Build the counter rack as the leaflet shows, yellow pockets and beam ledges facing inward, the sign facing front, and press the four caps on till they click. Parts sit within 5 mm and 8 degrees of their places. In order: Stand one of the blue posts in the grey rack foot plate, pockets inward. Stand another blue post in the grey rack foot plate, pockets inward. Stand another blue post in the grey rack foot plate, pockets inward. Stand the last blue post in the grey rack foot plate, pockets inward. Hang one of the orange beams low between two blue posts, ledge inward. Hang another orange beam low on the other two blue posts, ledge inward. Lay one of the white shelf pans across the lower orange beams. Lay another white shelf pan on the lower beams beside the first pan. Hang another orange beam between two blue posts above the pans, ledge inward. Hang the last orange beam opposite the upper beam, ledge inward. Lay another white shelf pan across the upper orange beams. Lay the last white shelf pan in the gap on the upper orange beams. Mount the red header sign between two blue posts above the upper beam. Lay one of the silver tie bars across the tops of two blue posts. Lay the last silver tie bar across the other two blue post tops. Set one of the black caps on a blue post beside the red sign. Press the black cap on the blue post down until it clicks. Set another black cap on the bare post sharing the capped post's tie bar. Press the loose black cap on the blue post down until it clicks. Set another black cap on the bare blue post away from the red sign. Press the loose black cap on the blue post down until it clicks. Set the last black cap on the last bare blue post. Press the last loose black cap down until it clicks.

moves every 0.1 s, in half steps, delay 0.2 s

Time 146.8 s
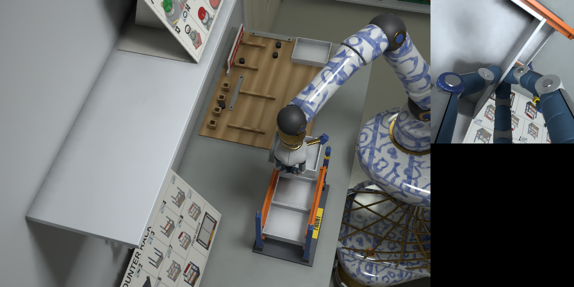C557 R525841446504600505472506404000t500491646i505504646m495504645e583759494

R487558439500500500500
R493558468500500500500
R497558486
R497556492
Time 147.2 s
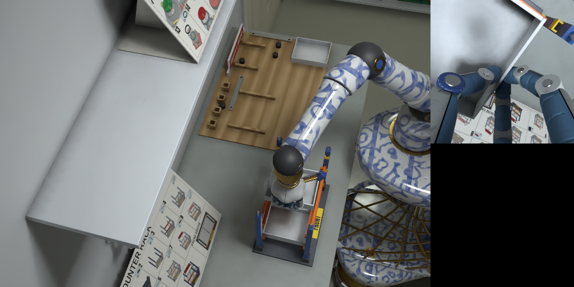C557 R521852426505600506472507404000t500491646i505504646m495504645e571770482

R498552494
R499544496
R499526498
hold
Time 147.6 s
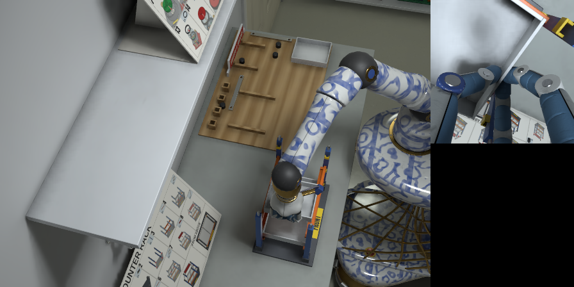C557 R521864423505600506471507404000t500491646i505504646m495504645e566774479

hold
hold
R500502500
R499506498499500498500
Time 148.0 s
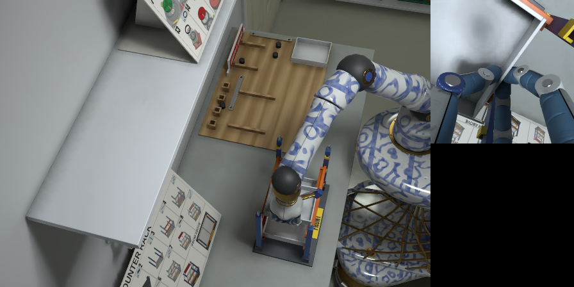C557 R521867423505600506472507404000t500491646i505504646m495504645e565775479

R499508496499500496500
R496508495498500494500
R498508494
R499510496499500496500
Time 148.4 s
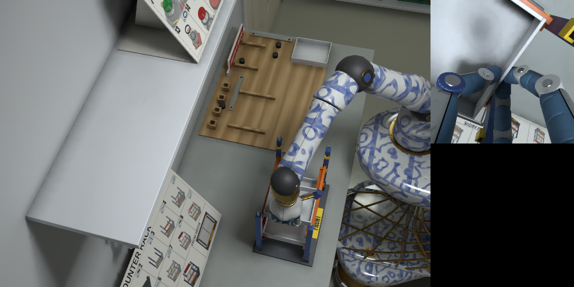C557 R521869423506600505472507404000t500491646i505504646m495504645e565777478

R499510498
R500510500499500498500
R500510500e491510505
R496508499
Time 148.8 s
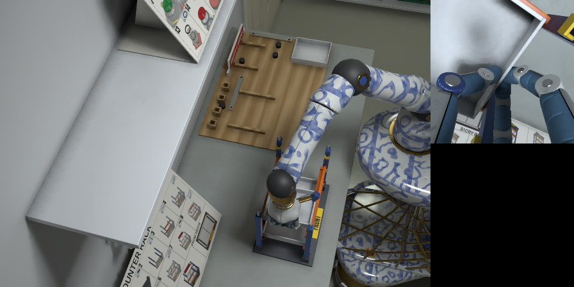C557 R520871422509600504472506404000t500491646i505504646m495504645e563779478

R496506499
R496506499501500502500
R498508501499500504500
R503510501500500506500
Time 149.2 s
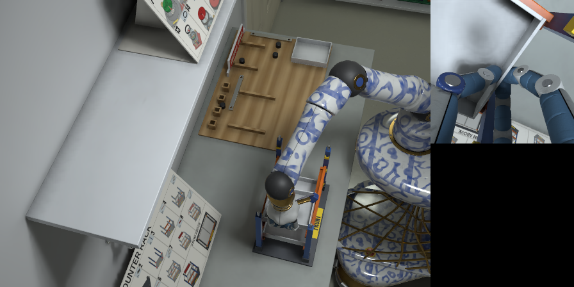C557 R520873421510599504472506404000t500491646i505504646m495504645e561781478

R504508499502500506500
R501508496502500506500
R501510496
R501510497
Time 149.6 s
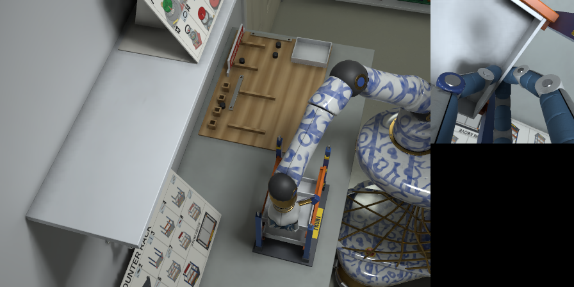C557 R520875421506600504472506404000t500491646i505504646m495504645e562780478

R502506499
R500502500
hold
hold
